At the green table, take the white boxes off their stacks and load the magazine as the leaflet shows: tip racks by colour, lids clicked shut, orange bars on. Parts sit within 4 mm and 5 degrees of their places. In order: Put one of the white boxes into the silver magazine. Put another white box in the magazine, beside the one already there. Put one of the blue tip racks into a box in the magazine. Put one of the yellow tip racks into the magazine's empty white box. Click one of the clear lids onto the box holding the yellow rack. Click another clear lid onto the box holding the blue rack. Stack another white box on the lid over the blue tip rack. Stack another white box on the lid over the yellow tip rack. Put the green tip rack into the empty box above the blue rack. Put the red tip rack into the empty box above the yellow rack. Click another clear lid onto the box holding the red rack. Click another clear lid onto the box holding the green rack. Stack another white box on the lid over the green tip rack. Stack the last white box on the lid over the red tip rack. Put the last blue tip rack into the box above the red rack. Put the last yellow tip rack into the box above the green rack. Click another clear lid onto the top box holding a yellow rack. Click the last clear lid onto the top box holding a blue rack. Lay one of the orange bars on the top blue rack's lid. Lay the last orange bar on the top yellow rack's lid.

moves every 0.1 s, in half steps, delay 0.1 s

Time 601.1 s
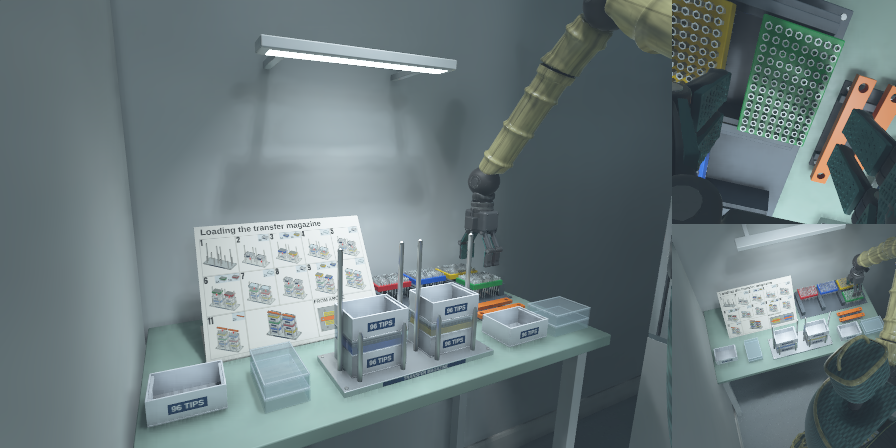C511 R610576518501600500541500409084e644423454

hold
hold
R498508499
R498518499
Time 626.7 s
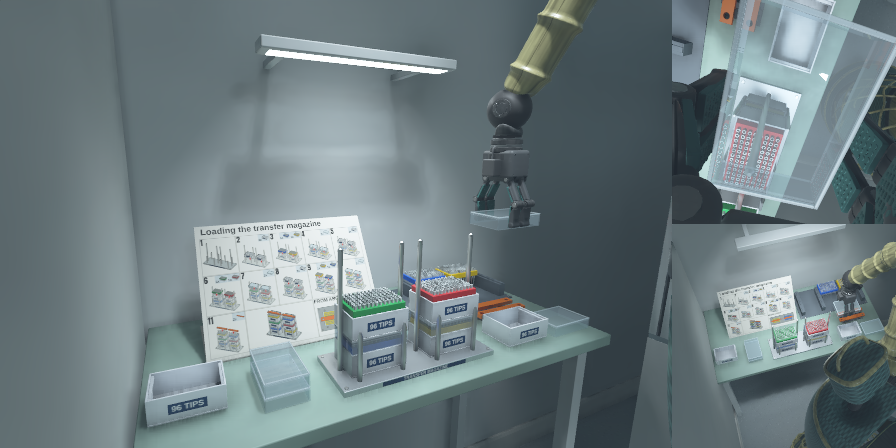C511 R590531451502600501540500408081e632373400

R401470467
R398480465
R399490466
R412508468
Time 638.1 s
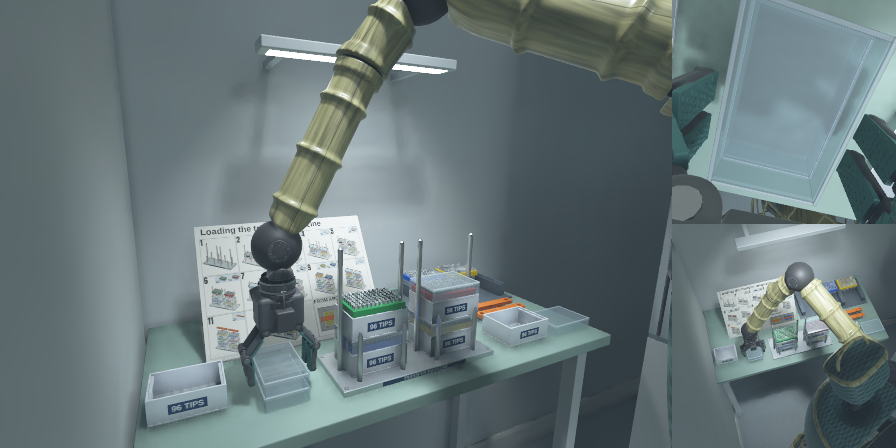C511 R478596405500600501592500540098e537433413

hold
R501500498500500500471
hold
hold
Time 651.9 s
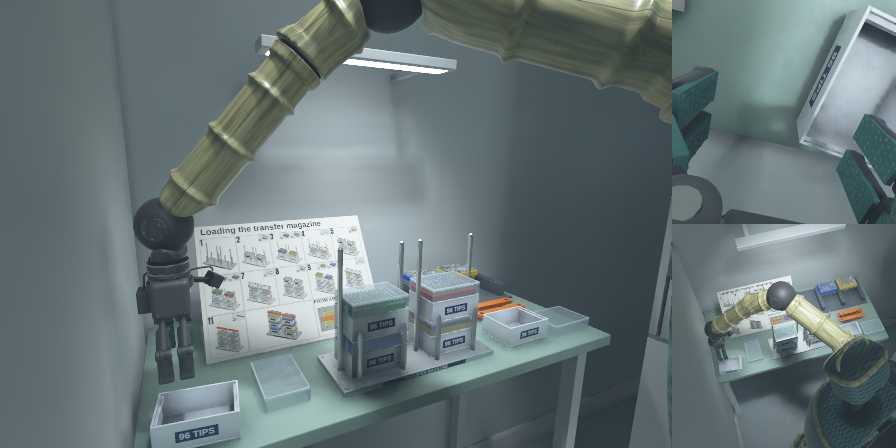C511 R437584394501600500538500407098e522442394

hold
R504500493500502500500
R510502483
R522502467500506500500e502482485
R532502454500508500500e501476475
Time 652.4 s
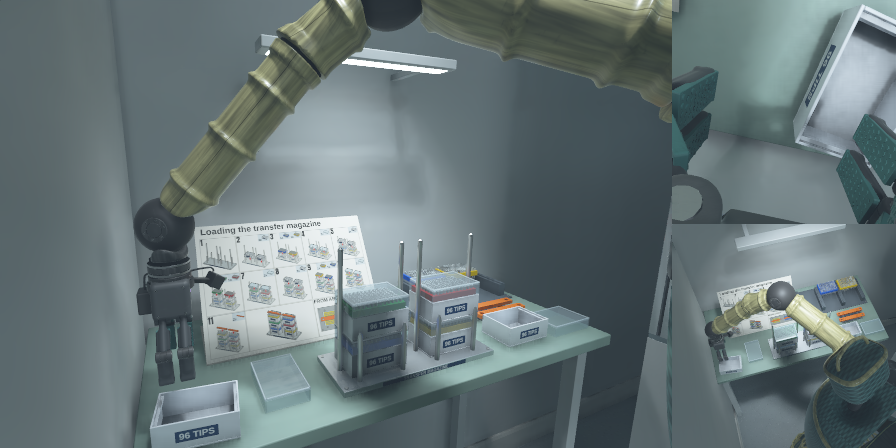C511 R438584391501600500536500407098e522440392

R537504450500508500500e503474476
R534504451500508500500e505482491
R526504464500506500500e505488499
R517502480500504500500e502492497
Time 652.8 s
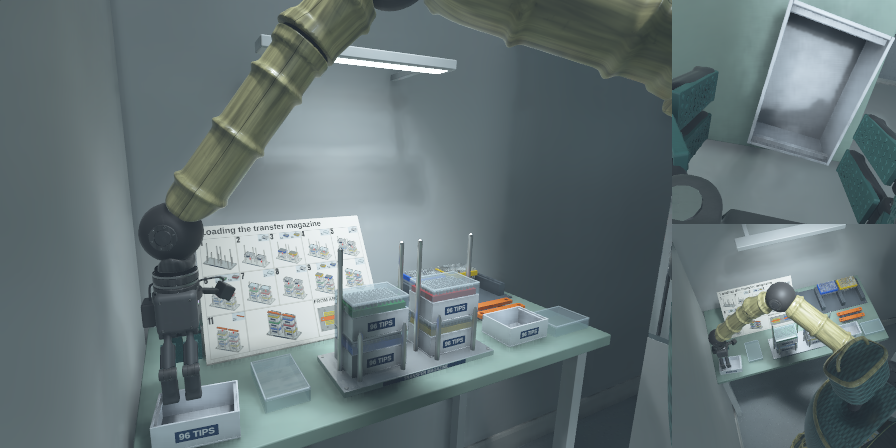C511 R445585381501600501530500405098e523435389

R506500490
hold
R501500498
hold
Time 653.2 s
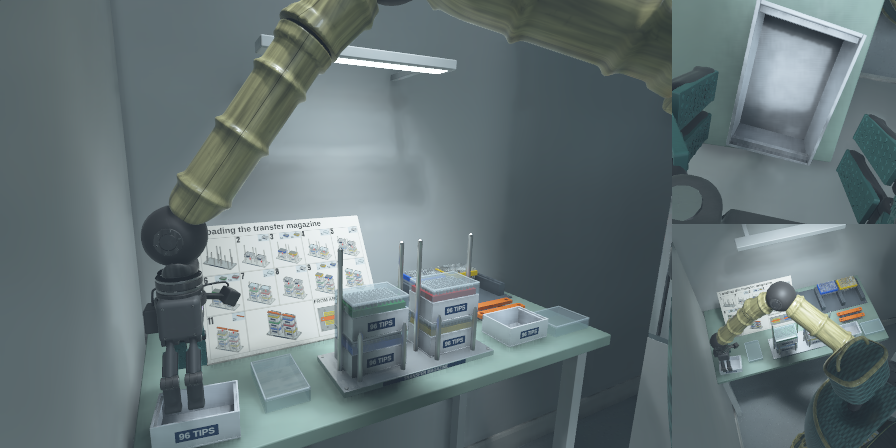C511 R447585379501600501529500404098e523435388

hold
R500506500
R500516500
R500532500
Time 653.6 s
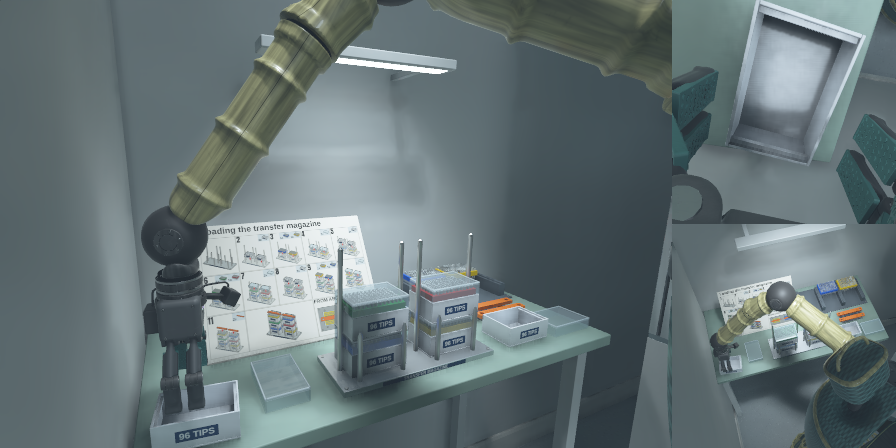C511 R447586379501600501529500404098e522436388

R500542500e488536512
R503544499e490542524
R502540501e491536518
R502528501500500500500
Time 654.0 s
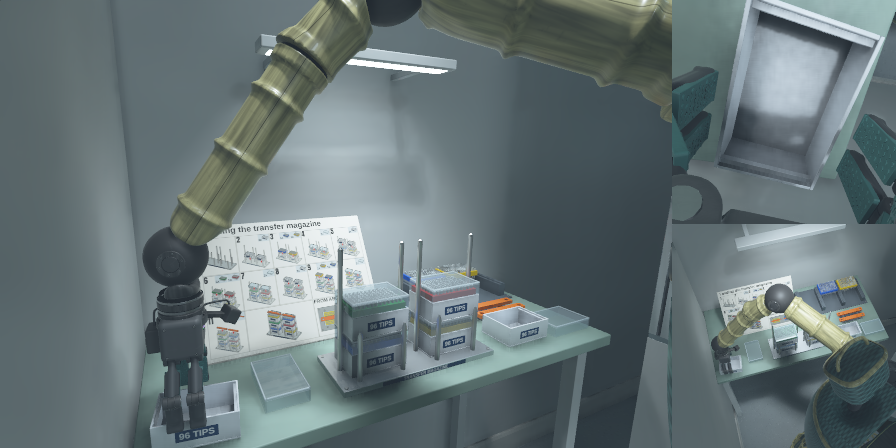C511 R447595379501600500529500404098e520443392

R501518498
R501508498
hold
hold
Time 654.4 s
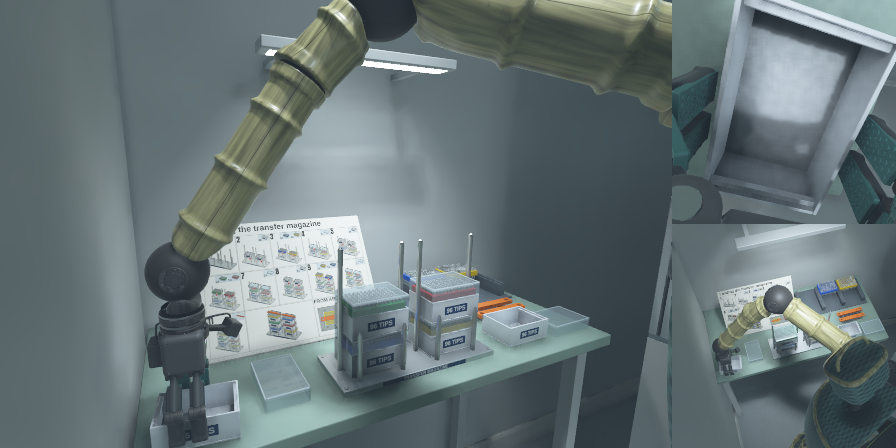C511 R447598379501600500529500404098e520445391

R500498500500500500471
hold
R498500499
hold
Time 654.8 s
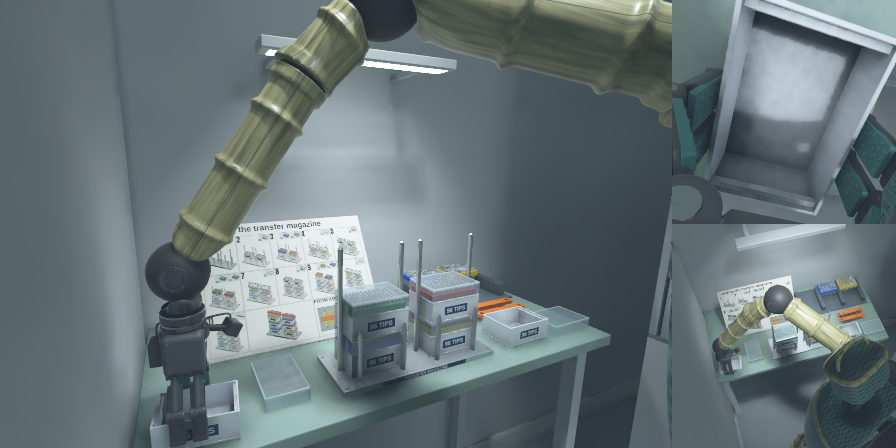C511 R447598379501600501529500404081e520445391

hold
hold
R500490500
R500474500
R502446501
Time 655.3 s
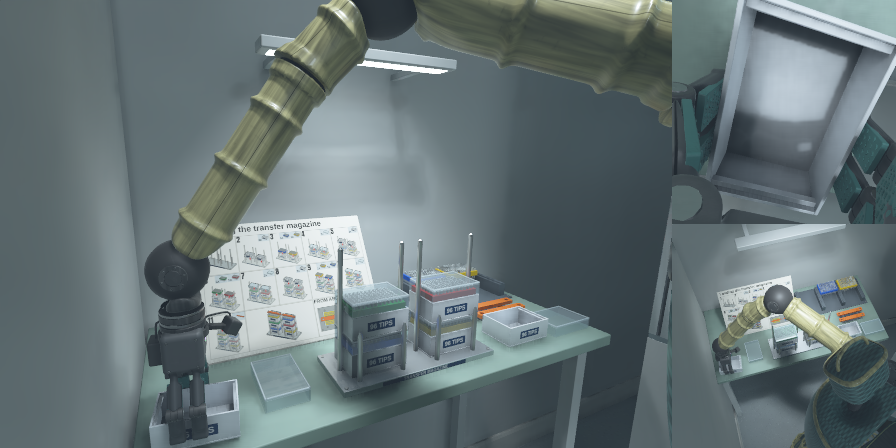C511 R447596379501600501529500404081e520443391

R506424501
R510404506
R515396509500498500500
R524394514
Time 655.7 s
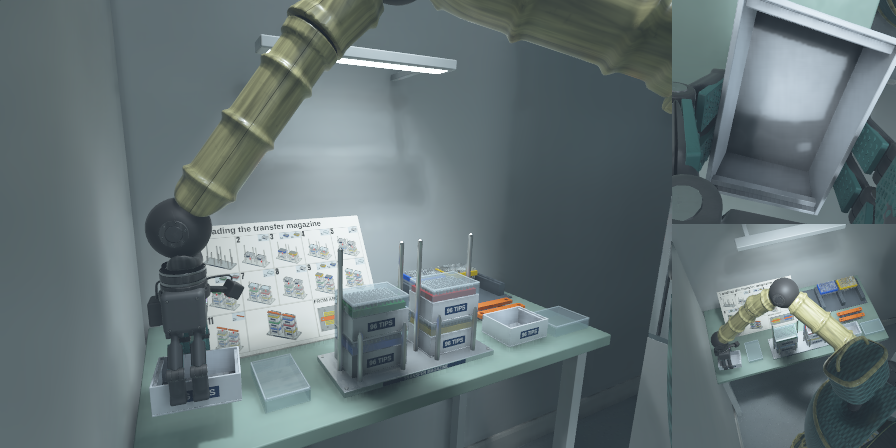C511 R449580380500600501529501404081e525433392

R533398519499498497500e559428526
R541402525499498497500
R550408530499498497500
R557414534498498499500
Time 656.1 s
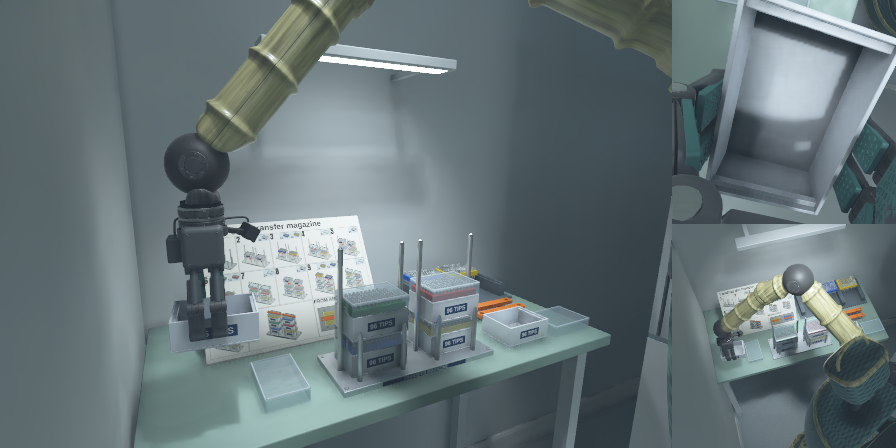C511 R458556385501600501531501405081e542412397

R562418537498496499500
R569424541
R574430544501498498500
R577436546501498498500e588454532
